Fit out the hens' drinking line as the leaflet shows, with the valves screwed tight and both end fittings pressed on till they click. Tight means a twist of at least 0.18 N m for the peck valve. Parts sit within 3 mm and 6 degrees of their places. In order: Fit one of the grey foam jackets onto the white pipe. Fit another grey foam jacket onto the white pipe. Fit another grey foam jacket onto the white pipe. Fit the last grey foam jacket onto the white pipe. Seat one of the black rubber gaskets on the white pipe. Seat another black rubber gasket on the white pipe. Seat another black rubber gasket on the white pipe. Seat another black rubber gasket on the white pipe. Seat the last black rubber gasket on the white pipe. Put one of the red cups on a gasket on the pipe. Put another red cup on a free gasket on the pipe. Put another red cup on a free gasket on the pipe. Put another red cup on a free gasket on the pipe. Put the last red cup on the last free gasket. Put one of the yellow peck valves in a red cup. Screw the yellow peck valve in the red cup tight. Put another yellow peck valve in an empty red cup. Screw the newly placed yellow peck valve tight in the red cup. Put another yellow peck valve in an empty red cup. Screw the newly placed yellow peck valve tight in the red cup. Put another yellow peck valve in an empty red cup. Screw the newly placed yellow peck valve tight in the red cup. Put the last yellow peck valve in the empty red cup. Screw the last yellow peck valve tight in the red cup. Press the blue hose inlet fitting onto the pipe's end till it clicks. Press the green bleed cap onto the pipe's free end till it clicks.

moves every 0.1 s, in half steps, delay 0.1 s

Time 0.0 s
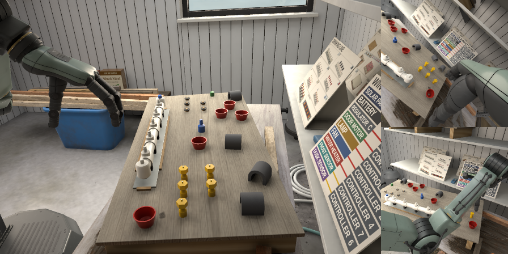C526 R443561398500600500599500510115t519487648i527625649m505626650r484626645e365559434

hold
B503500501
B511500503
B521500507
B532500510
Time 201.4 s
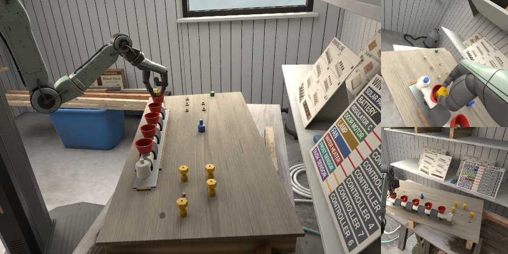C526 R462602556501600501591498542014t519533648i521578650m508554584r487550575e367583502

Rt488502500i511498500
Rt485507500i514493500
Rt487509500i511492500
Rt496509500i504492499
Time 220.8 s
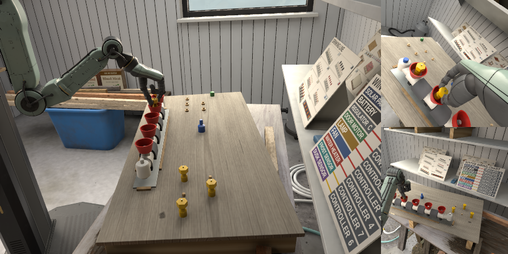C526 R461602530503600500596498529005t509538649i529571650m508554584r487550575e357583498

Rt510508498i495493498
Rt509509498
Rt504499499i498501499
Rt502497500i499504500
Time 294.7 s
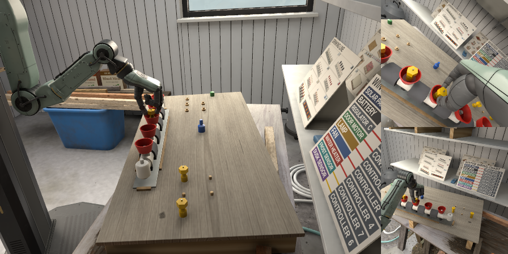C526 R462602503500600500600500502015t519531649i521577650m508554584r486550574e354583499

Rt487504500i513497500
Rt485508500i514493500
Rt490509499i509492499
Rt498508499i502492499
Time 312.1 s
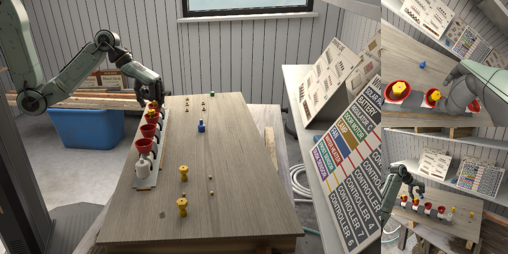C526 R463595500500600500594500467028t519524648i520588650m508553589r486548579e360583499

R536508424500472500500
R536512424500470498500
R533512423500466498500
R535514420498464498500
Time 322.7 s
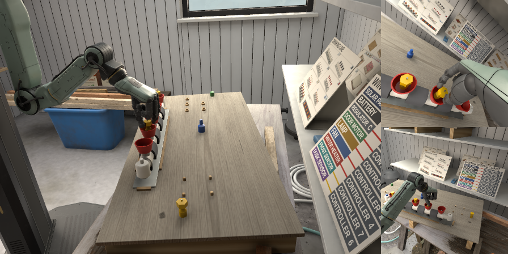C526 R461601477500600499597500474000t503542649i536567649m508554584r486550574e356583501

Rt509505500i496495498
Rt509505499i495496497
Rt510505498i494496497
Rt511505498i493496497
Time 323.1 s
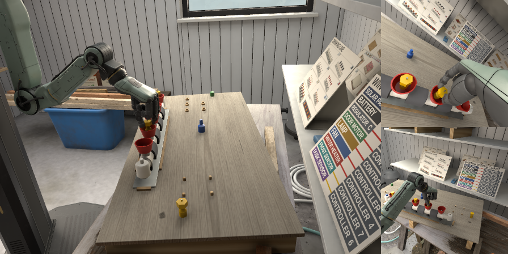C526 R461601477500600500597500474002t506541649i533569650m508554584r486550574e356583501

Rt512506498i493495498
Rt512507498i494494498
Rt511509498i496493498
Ri498492498
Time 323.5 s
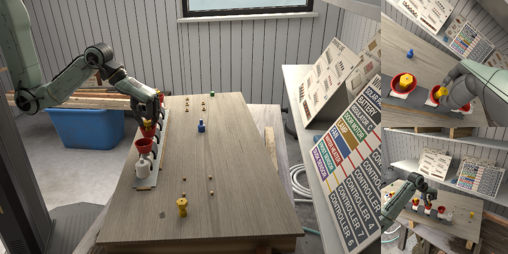C526 R461602477500600500597500474009t514536649i524574650m508554584r486550574e356583501

Rt504500499i498502500
Rt503497499i499504500
Rt502497499i499504499
Rt495498500i504502500
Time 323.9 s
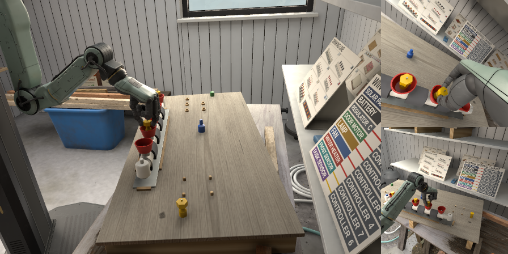C526 R461601477500600500597500474013t519534649i521577650m508554584r486550574e356583501

Rt487502500i511498500
Rt483507500i515494500
Rt487509500i513492500
Rt496509500i505492500
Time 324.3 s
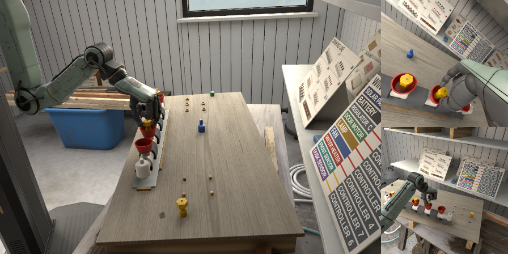C526 R461601477500600499597500474011t507534649i532576650m508554584r486550574e356583501

Rt504509500i498491499
Rt508509499i494490497
Rt508506500i495494498
Rt508505500
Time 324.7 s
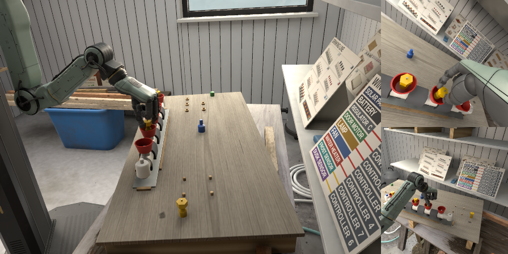C526 R461601477500600499597500474000t504543649i536567650m508554584r486550574e356583501

R500500500t509505499i496496498
Rt510505499i495496498
Rt511504498i493496497
Rt512505498i493496497
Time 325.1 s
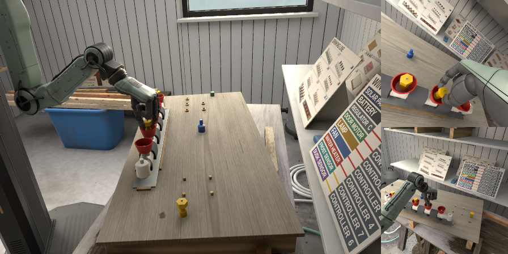C526 R461601477500600500597500474002t507540649i533570650m508554584r486550574e356583501

Rt512506498i493494497
Rt511508498i494493498
Rt510509498
Rt505500500i498501500
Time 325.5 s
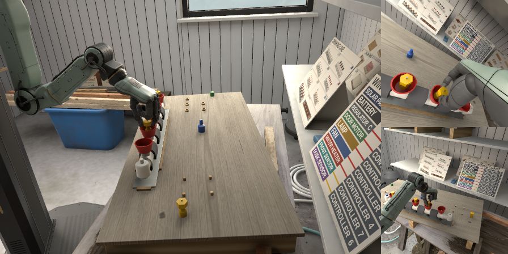C526 R461602477500600500597500474010t515535649i523574650m508554584r486550574e356583501

Rt503498500i499503500
Rt502497499i499504499
Rt498498499i502503499
Rt490500500i509500500
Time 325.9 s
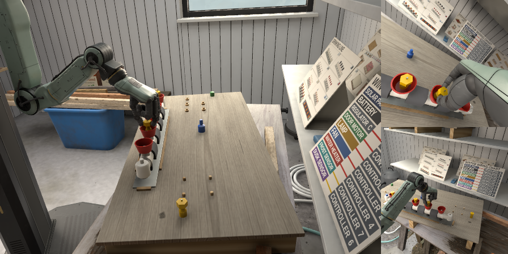C526 R461601477500600500597500474014t520533649i521577650m508554584r486550574e356583501

Rt484505500i514495500
Rt484509500i514491500
Rt492509500i508492500
Rt501509499i500492499
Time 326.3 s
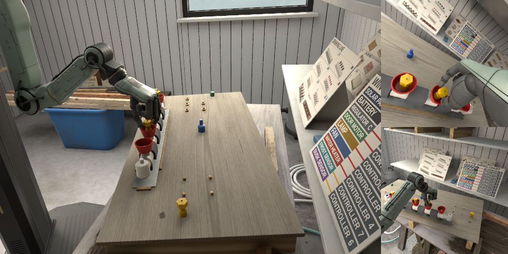C526 R461601477500600499597500474008t504536649i535574650m508554584r486550574e356583501

Rt507509499i495491498
Rt508508499i494491498
Rt508505500i496495498
Rt509504500i496495498
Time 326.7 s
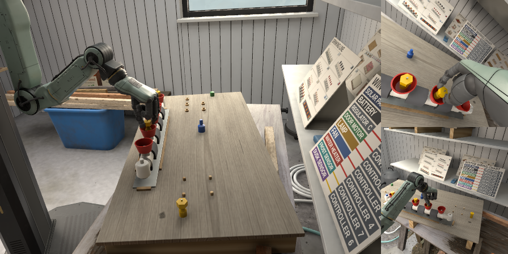C526 R461601477500600500597500474000t504543648i535567650m508554584r486550574e356583501

Rt510504500i495496498
Rt511504499i494496498
Rt512505498i494496497
Rt512506498i493495497
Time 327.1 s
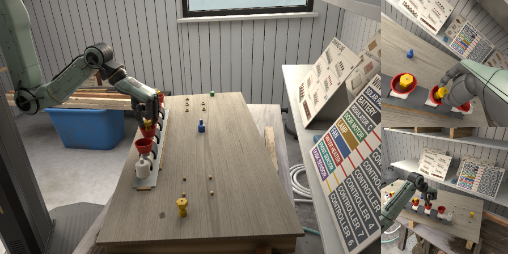C526 R461601477500600500597500474004t507540649i531571650m508554584r486550574e356583501

Rt512507498i493494498
Rt511508498
hold
Rt504499499i499502499
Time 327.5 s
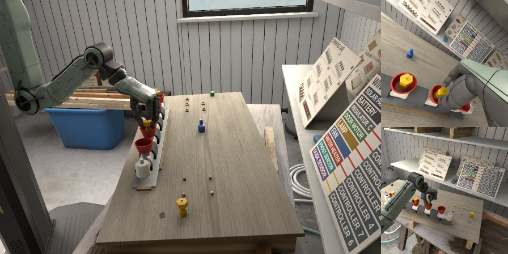C526 R461601477500600499597500474010t516535649i522575650m508554584r486550574e356583501

Rt503496499i499504499
Rt501497500i500504500
R500500500t494499500i506502500
Rt486503500i513497500
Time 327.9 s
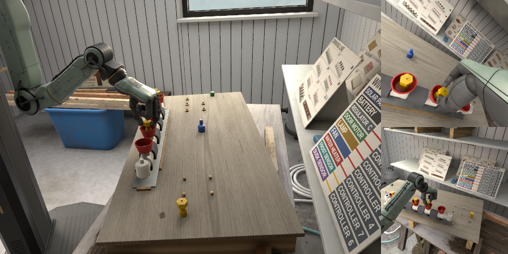C526 R461601477500600500597500474015t520532648i521578649m508554584r486550574e356583501

Rt483508500i515492500
Rt488510500i510491500
Rt497509499i503492499
Rt505509499i497492498
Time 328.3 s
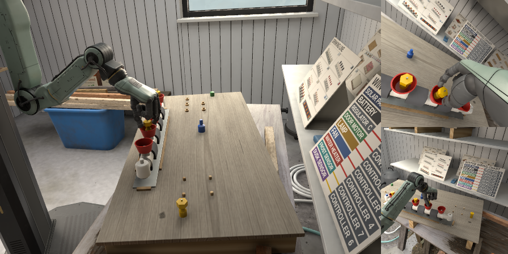C526 R461602477500600499597500474006t502538649i537572650m508554584r486550574e356583501

Rt508509499i494491498
Rt508505500i495494499
Rt508504500i496495498
Rt509504500i496496498
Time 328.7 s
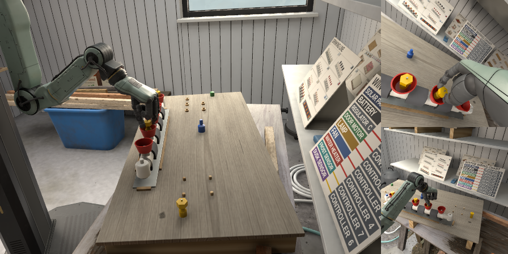C526 R461601477500600500597500474000t504543648i535568650m508554584r486550574e356583501

R500502500t510504499i494496497
Rt511504499i493496498
Rt512505498i493495497
Rt513506498i494494498
